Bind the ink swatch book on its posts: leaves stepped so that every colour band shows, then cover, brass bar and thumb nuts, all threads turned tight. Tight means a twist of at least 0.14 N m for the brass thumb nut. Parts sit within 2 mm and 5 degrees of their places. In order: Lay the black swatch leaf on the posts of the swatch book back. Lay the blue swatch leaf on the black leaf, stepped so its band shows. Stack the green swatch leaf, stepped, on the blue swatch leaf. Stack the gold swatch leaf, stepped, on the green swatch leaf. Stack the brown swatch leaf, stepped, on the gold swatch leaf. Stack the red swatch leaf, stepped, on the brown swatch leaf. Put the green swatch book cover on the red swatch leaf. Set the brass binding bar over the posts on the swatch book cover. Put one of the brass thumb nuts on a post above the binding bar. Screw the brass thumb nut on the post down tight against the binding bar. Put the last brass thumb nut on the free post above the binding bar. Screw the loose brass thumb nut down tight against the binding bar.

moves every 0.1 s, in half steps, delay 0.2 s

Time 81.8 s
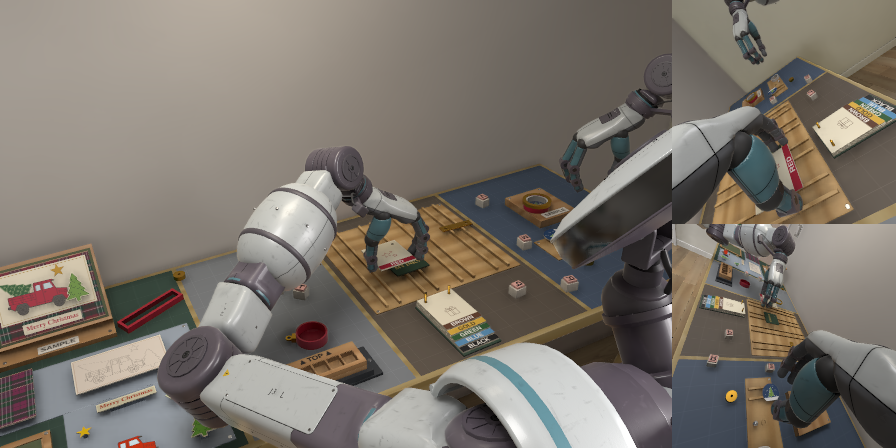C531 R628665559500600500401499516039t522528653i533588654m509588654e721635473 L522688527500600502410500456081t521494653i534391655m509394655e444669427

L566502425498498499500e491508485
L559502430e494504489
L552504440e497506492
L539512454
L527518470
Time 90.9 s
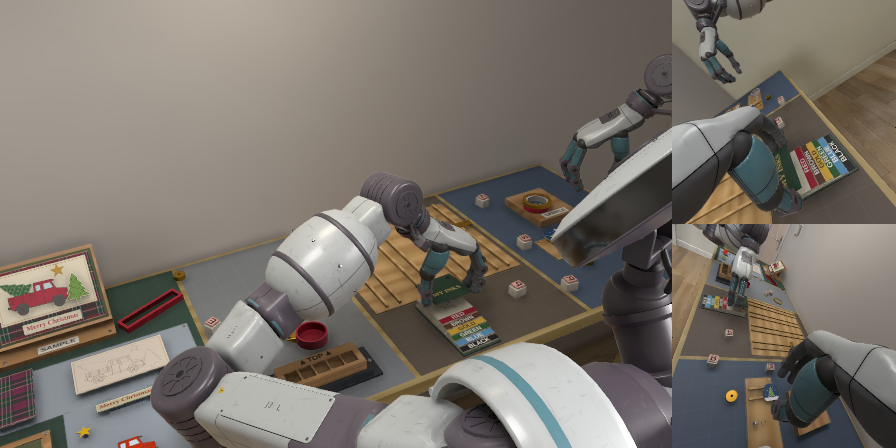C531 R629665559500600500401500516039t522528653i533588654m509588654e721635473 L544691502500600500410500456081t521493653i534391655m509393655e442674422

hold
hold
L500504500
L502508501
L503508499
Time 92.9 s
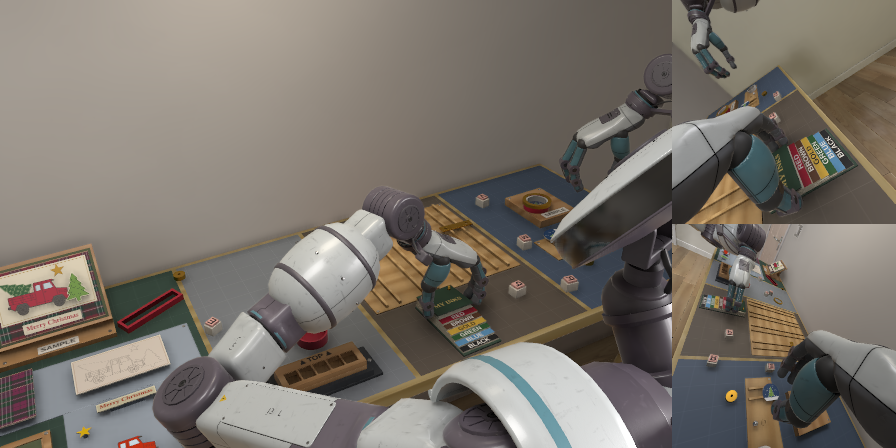C531 R629665559500600500401500516039t522528653i533588654m509588654e721635473 L545697502500600500410500456081t521493653i534391655m509393655e443677421

L500506500495500497500
L498504499496500498500
L498504499
L498504499498500499500t500501500m500499500
Li500499500
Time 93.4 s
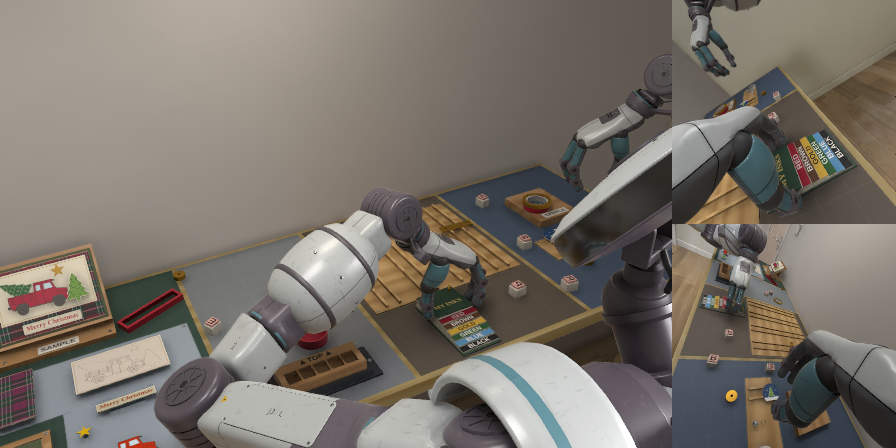C531 R629665559500600500401500516039t522528653i533588654m509588654e721635473 L545698502501600497410500456081t521493653i534391655m509393655e443678421

Lt500502500i500498500m500499500
Lt500502500i500498500m500498500
Lt500503500i500497500m500497500
L500498500t500503500m500495500
L500490500
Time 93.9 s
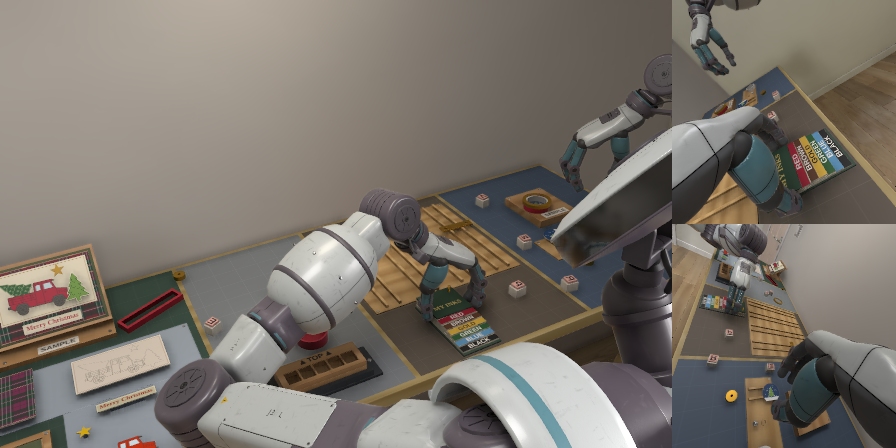C531 R629665559500600500401500516039t522528653i533588654m509588654e721635473 L544698502502600496410500456084t521495653i534390655m509391655e443678421

L501480503
L503466508
L504456520
L511462549
L516478580e539476558
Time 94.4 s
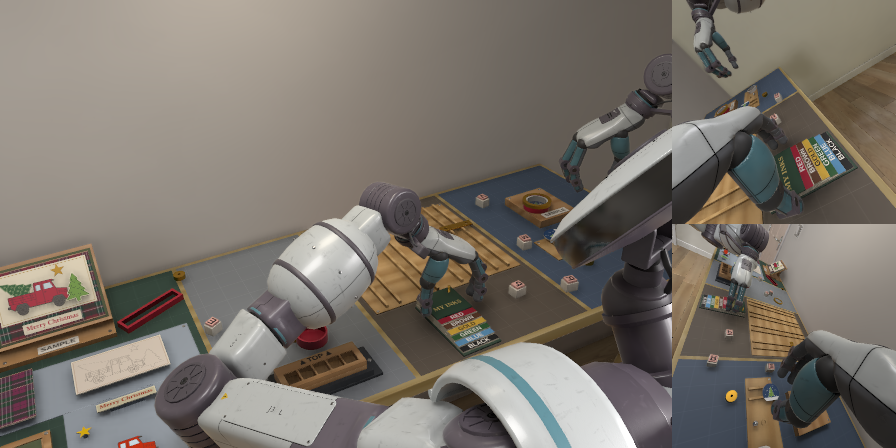C531 R628665559500600500401500516039t522528653i533588654m509588654e721635473 L545694503502600496410500456090t521497653i534388655m509387655e443676422

L519492597500502500500i500499500e550478565
L520498604502502501500e556482565
L522500605502502501500e562484566
L521500607504502502500e564480562
L521500607504502502500
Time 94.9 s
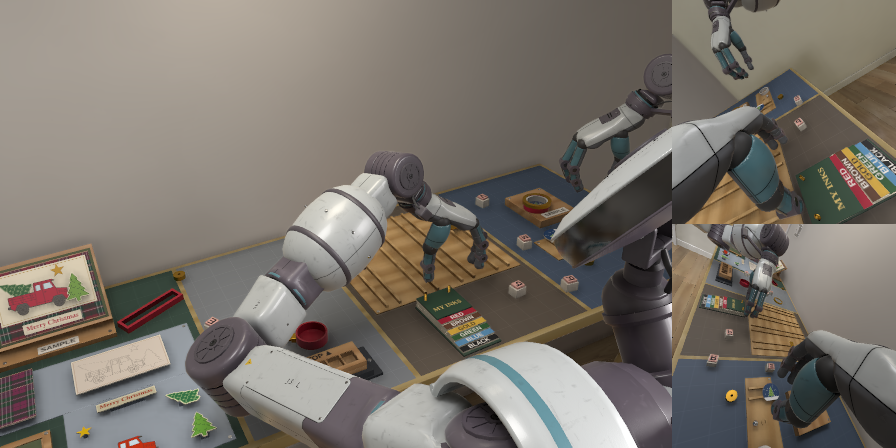C531 R629665560500600500401500516039t522528653i533588654m509588654e721635473 L549689523502600496410500457090t521498653i534387655m509387655e454671437

L521500607504502502500
L521500607504502502500
L521500607504502502500
L521500607504502502500
L520500604506502501500e592454553
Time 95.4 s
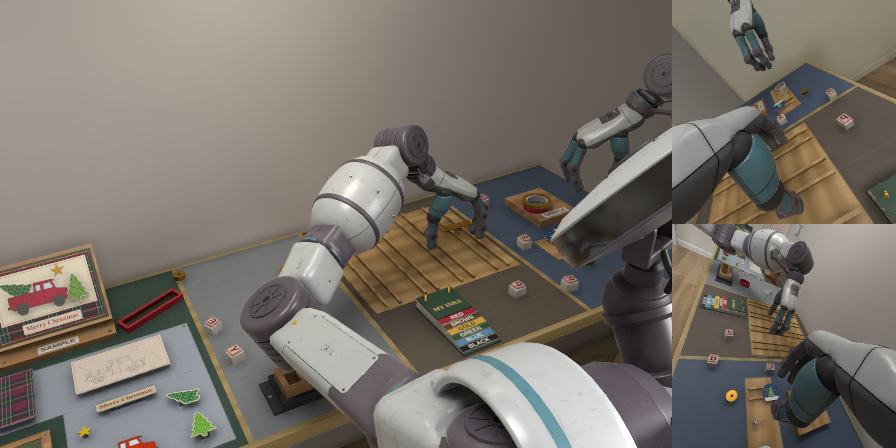C531 R628665559500600500401500516039t522528653i533588654m509588654e721635473 L554689552501600496409499459090t521498653i534387655m509387655e474665454

L520504600506502501500
L518510590505502503500e603446545
L515524564e578456531
L507534538504502502500e546474515
L499532517504502502500e519490507
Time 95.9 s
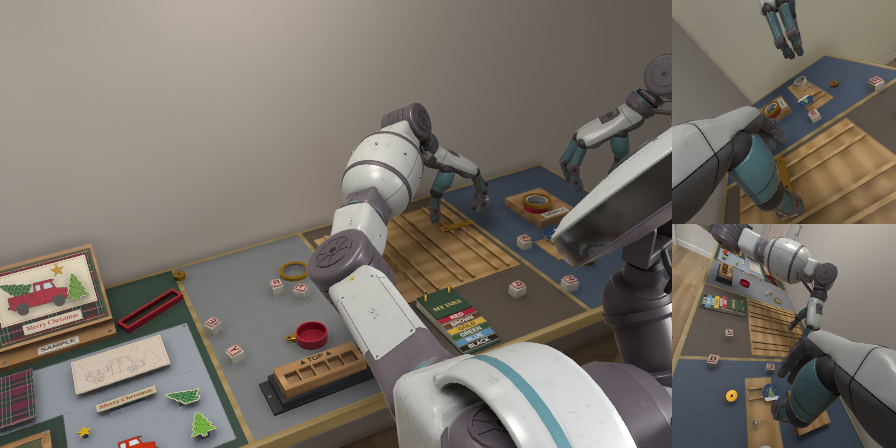C531 R628665559500600500401500516039t522528653i533588654m509588654e721635473 L559690578501600497408500462090t521498653i534387655m509387655e501652469

L497520507e502496501
L497510501e492498498
L500506500502500501500e492498498
hold
hold
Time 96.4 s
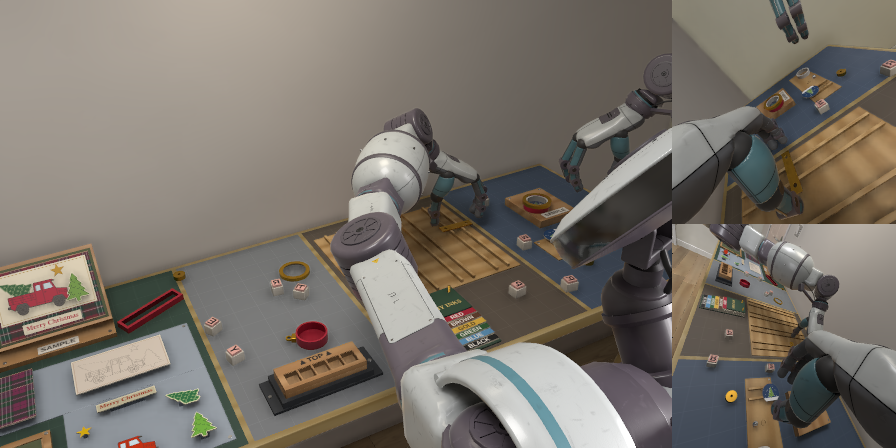C531 R628665559500600500401500516039t522528653i533588654m509588654e721635473 L560696584500600499407500463090t521498653i534387655m509387655e508648471

hold
L500506500
L503514499501500498500e494500499
L504524500e493500497
L502528501503500499500e493502501
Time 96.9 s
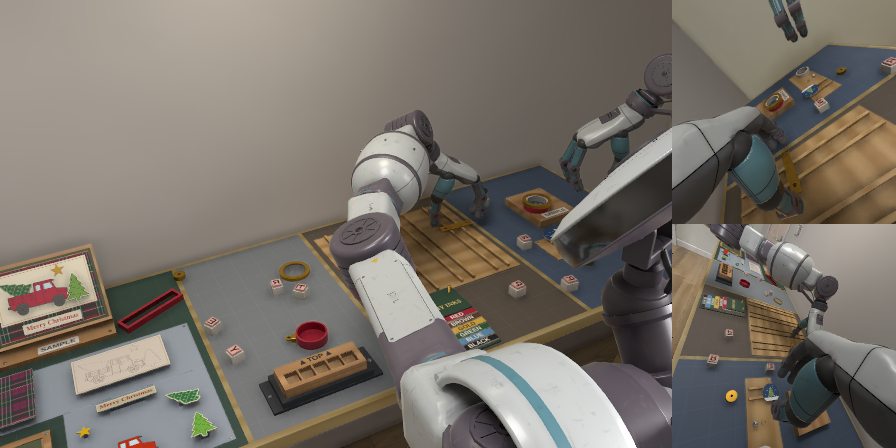C531 R629665559500600500401500516039t522528653i533588654m509588654e721635473 L560697584500600500407500463090t521498653i534387655m509387655e507648471

L502522501e494500499
L500512500t500499500m500502500e496496500
L500504500t500495500i500503500m500505500e496494498
L500502500t500492500i500506500m500508500e497494501
Lt500491500i500509500m500505500e498496499
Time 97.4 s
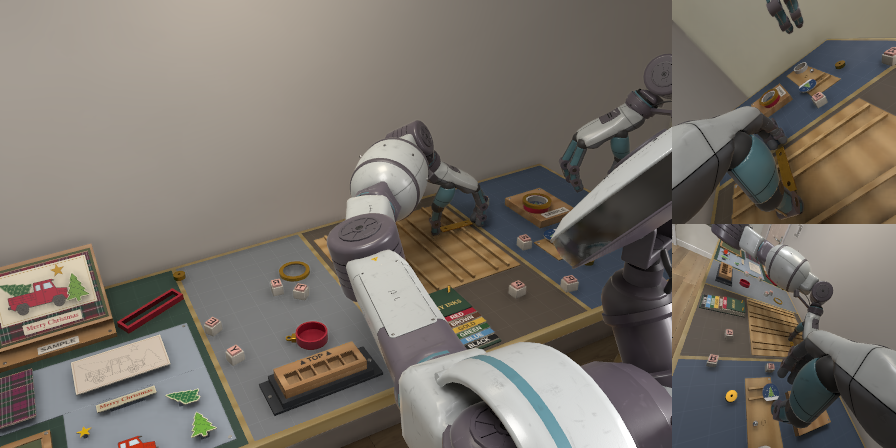C531 R628665559500600500401500516039t522528653i533588654m509588654e721635473 L561702584500600501407501463090t521497653i534387655m509388655e505648470

Lt500495500i500507500m500505500
Lt500501500i500503500m499500500
Lt500499500i500498500m500501500
Lt500494500i499500499m500502499
L498496499
L500486500t501493500i500502500m500503500
